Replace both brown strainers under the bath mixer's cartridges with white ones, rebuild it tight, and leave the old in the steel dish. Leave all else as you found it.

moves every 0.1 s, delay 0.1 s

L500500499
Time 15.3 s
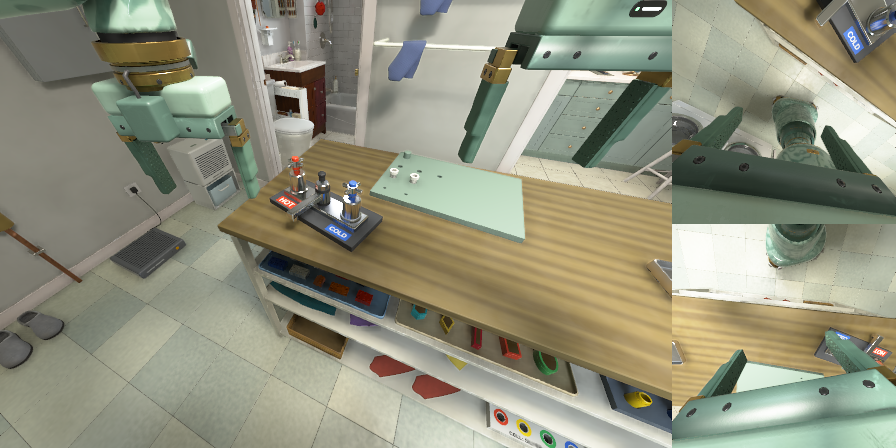C544 R551531306500600500400500509110e608499267 L458546314500600501600500491110e394507284

hold
R500499499 B503501500
R500499499 L500499500 B507502499
B511504498
B513505498
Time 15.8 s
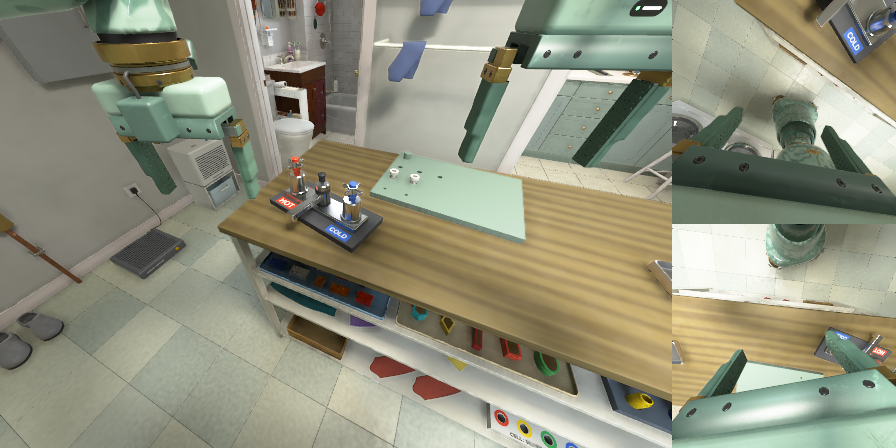C543 R551531306500600500400500509110e608499267 L458546314500600501600500491110e394507285

B516506498
B518506497
B521507497
B523508497
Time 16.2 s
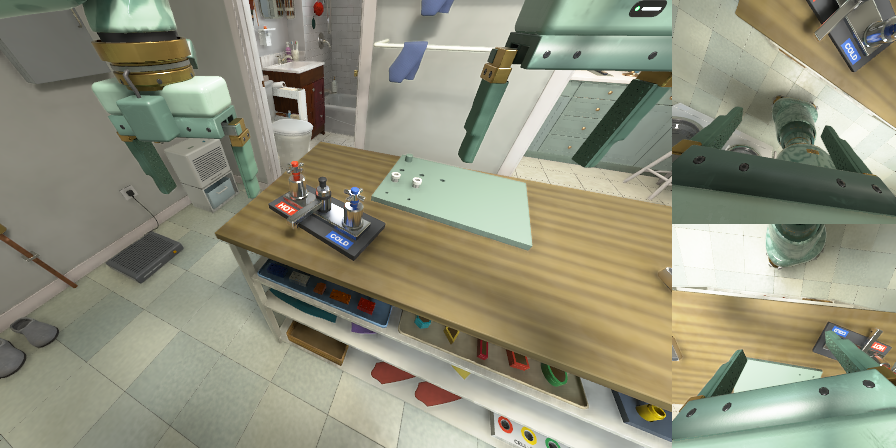C543 R551531306500600500400500509110e608499267 L458546314500600501600500491110e394507285

B525509496
B525509496
B526509496
B526509496
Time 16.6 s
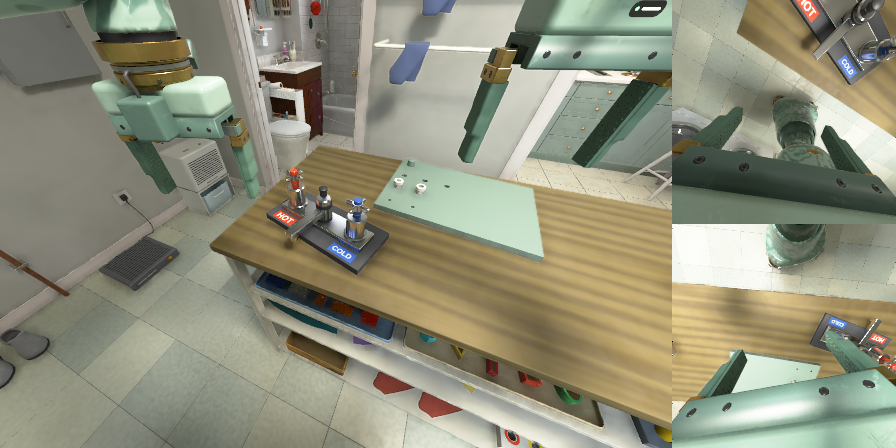C544 R551531306500600500400500509110e608499267 L458546314500600501600500491110e394507284

B526509496
B525509496
B524508497
B522508497
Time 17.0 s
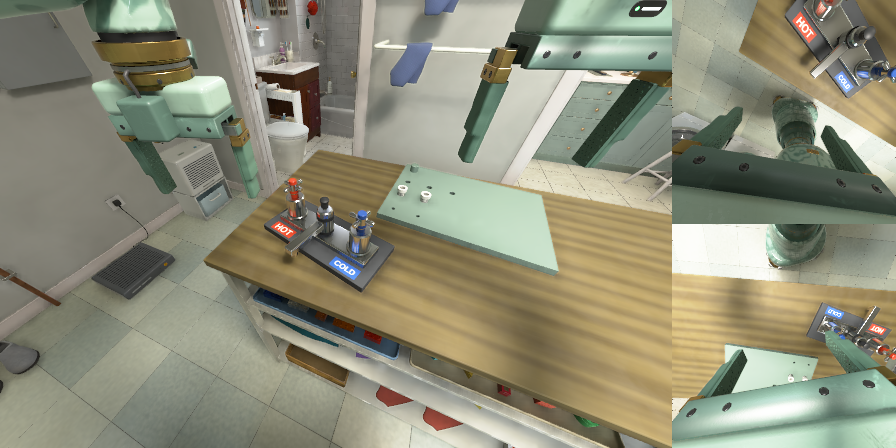C544 R551531306500600500400500509110e608499267 L458546314500600501600500491110e394507284

B521507497
B518506497
B516505498
B513505498
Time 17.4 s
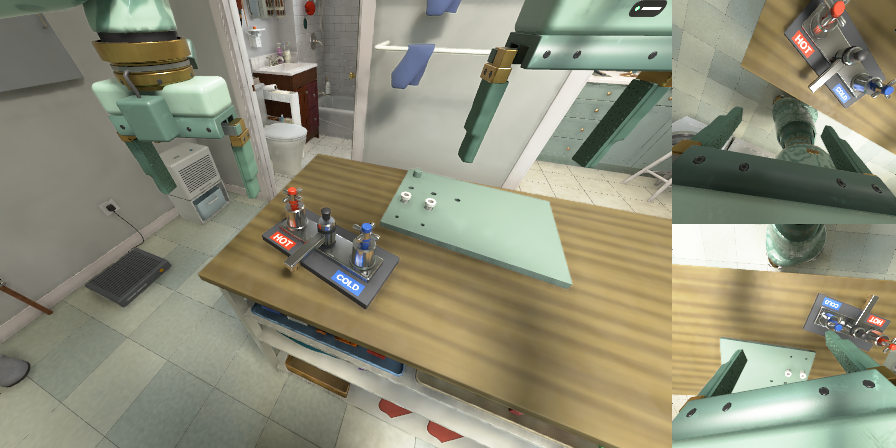C544 R551531306500600500400500509110e608499267 L458546314500600501600500491110e394507284

B510504498
B506502499
hold
hold
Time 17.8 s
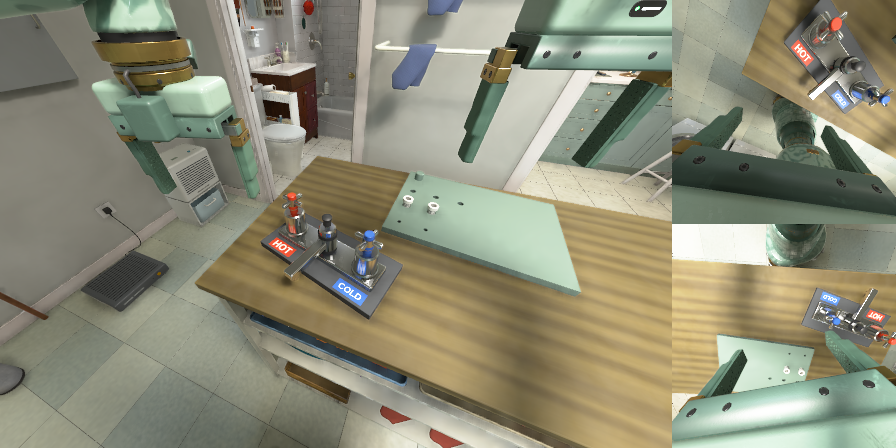C544 R551531306500600500400500509110e608499266 L458546314500600501600500491110e394506284

B501501500
B502501499
B504501499
B505501499
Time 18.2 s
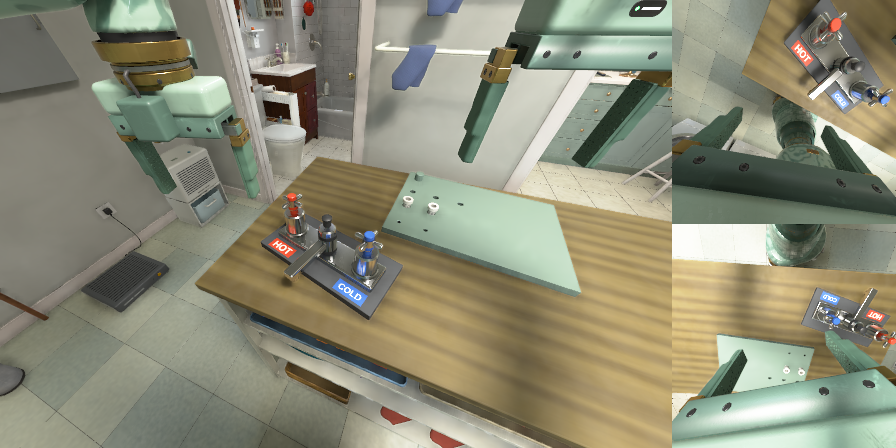C544 R551531306500600500400500509110e608499267 L458546314500600501600500491110e394507285

B505502500
B505502499
B507503499
B508503499
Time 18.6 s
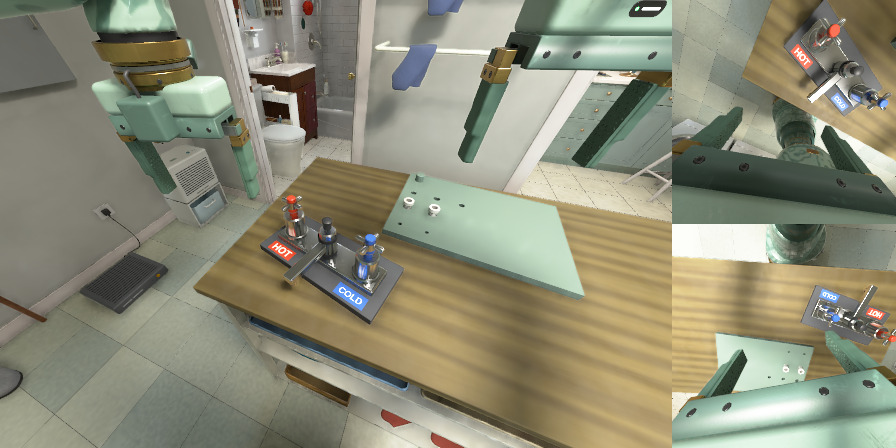C544 R551531306500600500400500509110e608499267 L458546314500600501600500491110e394507284

B508503499
B508503499
B509503499
B510503498
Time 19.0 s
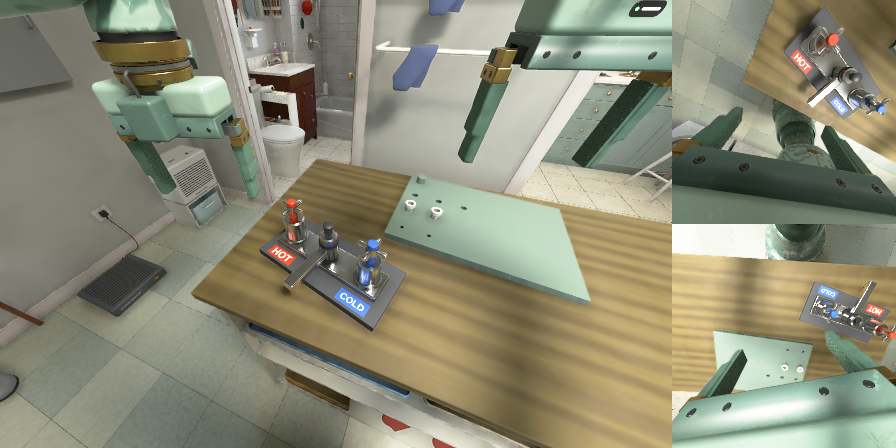C544 R551531306500600500400500509110e608499267 L458546314500600501600500491110e394507284

B510503498
B510504498
B511504499
B511504499
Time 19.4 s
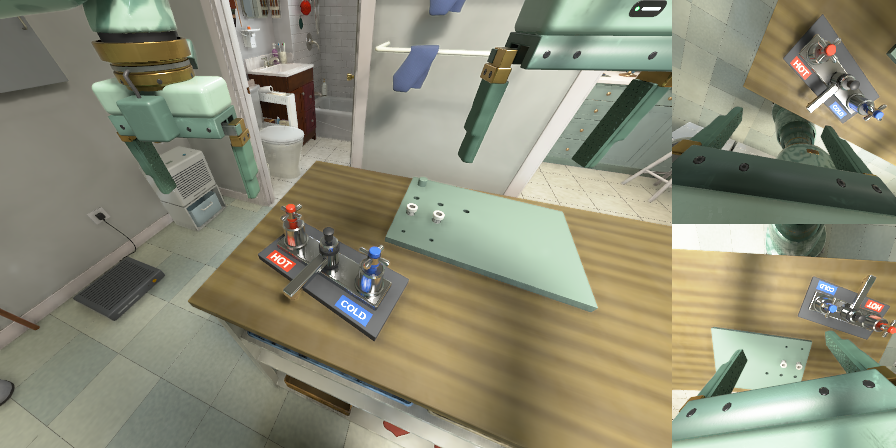C544 R551531306500600500400500509110e608499267 L458546314500600501600500491110e394507284

B510504499
B510503498
B510503498
B509503498
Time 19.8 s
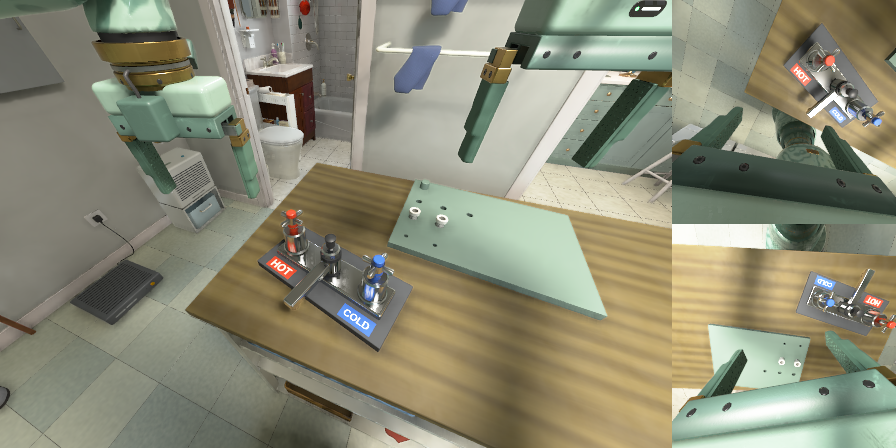C544 R551531306500600500400500509110e608499267 L458546314500600501600500491110e394507284

B509503499
B509503499
B508503499
B507503499
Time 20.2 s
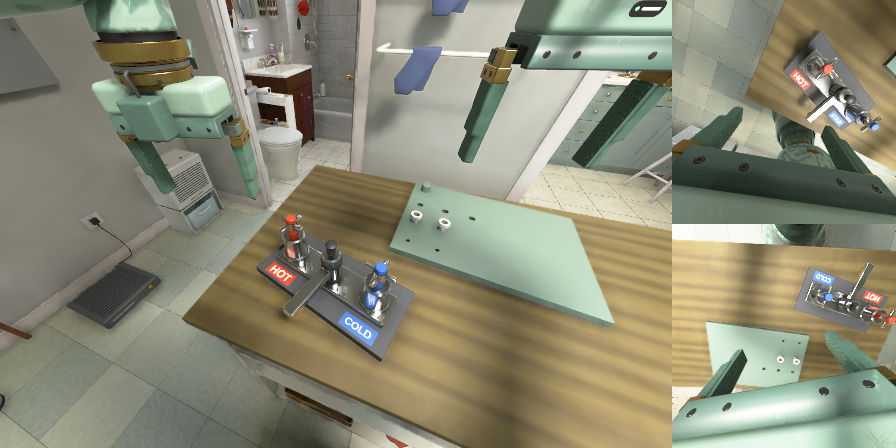C544 R551531306500600500400500509110e608499267 L458546314500600501600500491110e394507284

B506502499
B505502499
B505502499
B504501500
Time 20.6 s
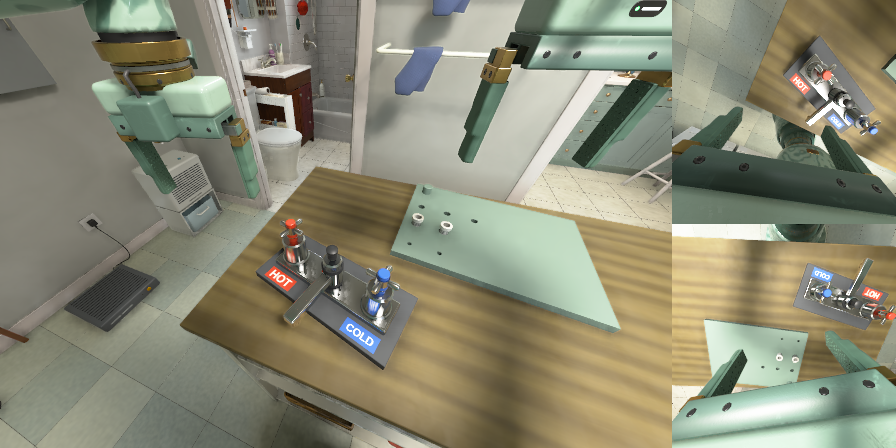C544 R551531306500600500400500509110e608499267 L458546314500600501600500491110e394507284

B503501500
hold
hold
hold
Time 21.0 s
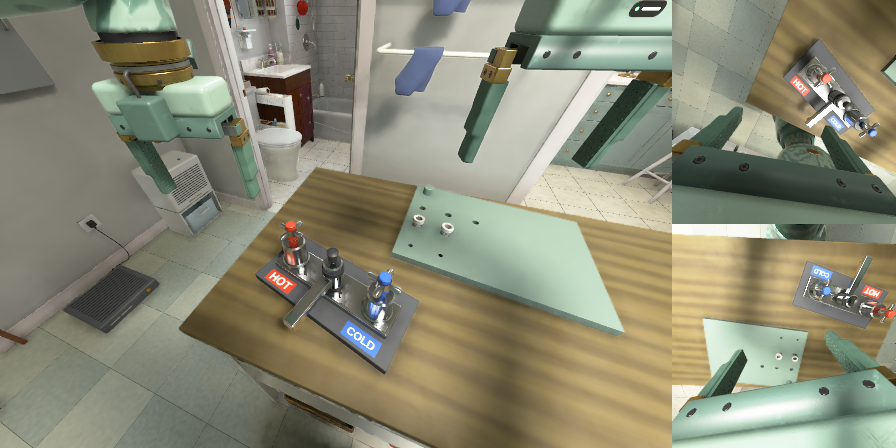C544 R551531306500600500400500509110e608499267 L458546314500600501600500491110e394507284

B501500500
B502501499
B503501499
B504501499
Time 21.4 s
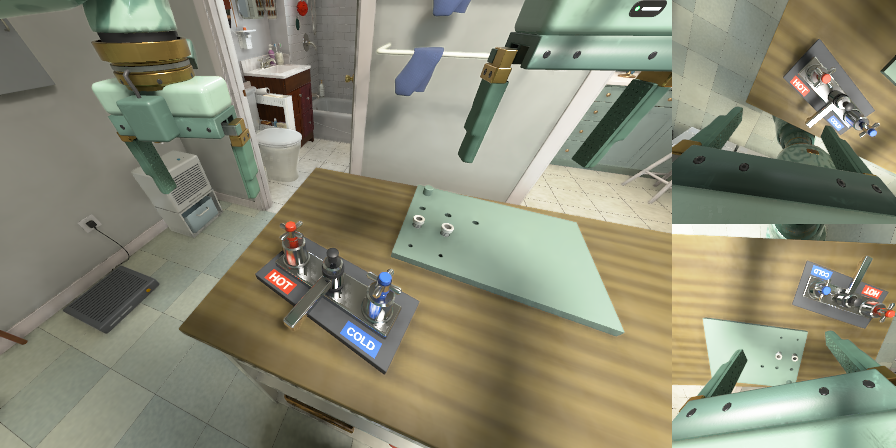C544 R551531306500600500400500509110e608499267 L458546314500600501600500491110e394507285

B504501500
B505502500
B505502499
B505502499
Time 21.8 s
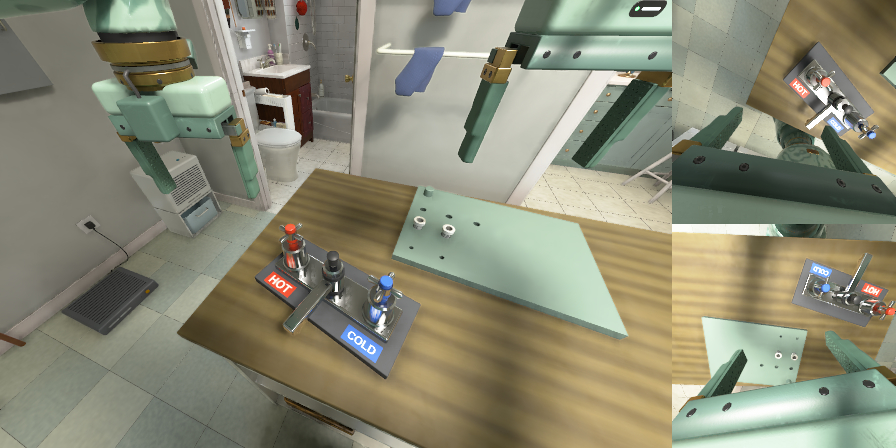C544 R551531306500600500400500509110e608499267 L458546314500600501600500491110e394507284

B505502499
B504501500
B504501500
B504501499
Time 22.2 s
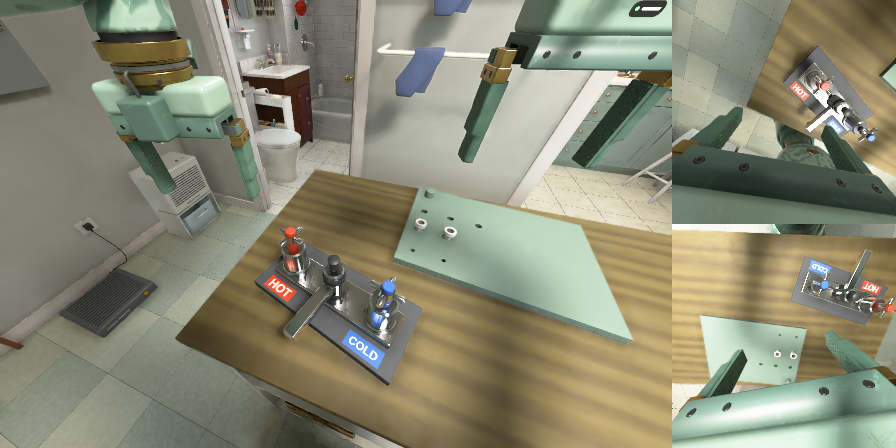C544 R551531306500600500400500509110e608499267 L458546314500600501600500491110e394507284

B503501499
B502501500
hold
hold
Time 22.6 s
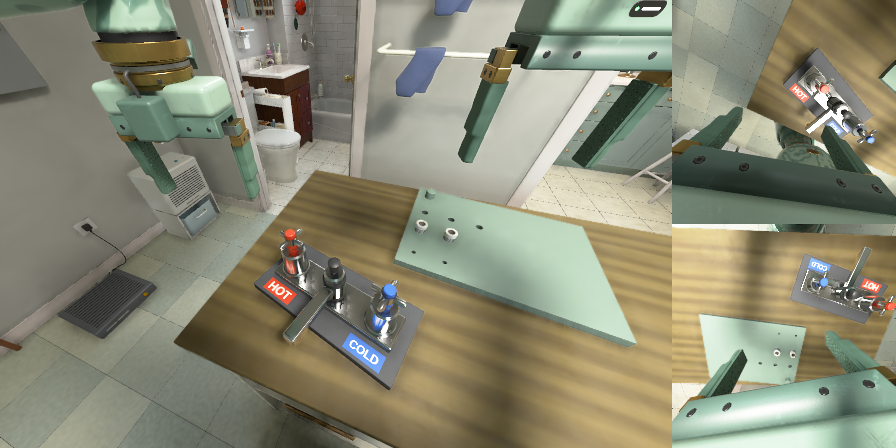C544 R551531306500600500400500509110e608499267 L458546314500600501600500491110e394507284

hold
hold
hold
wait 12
B499500500
